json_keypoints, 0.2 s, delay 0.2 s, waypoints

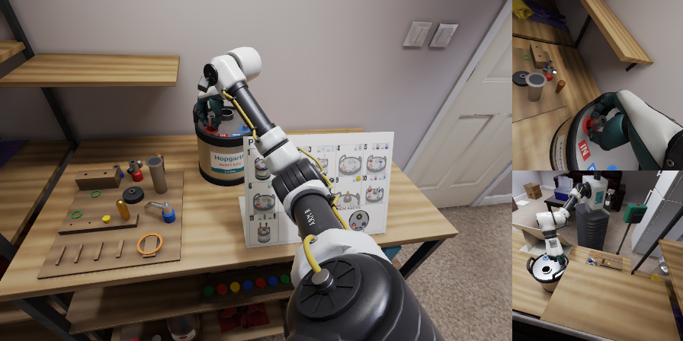R 541 -565 214, 0 0 -100, 99 -13 0, 20, tips 15 30 124, 24 64 125, 6 65 124, -10 40 64, -21 39 58. Base. Head -56 38. Camera 83 -77 609, 38 -65 -65, -83 -56 7
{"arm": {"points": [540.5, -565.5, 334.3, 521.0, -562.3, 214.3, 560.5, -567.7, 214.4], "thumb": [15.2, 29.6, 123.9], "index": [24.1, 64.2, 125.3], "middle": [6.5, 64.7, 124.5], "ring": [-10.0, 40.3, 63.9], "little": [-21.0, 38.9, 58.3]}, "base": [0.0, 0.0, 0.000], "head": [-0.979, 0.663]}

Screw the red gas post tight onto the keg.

{"arm": {"points": [540.6, -565.7, 334.7, 529.3, -560.6, 214.7, 552.5, -569.4, 214.7], "thumb": [17.0, 44.8, 119.8], "index": [22.3, 55.8, 123.0], "middle": [5.8, 57.6, 121.7], "ring": [-10.0, 40.3, 60.9], "little": [-20.0, 38.9, 55.3]}, "base": [0.1, -0.2, 0.000]}
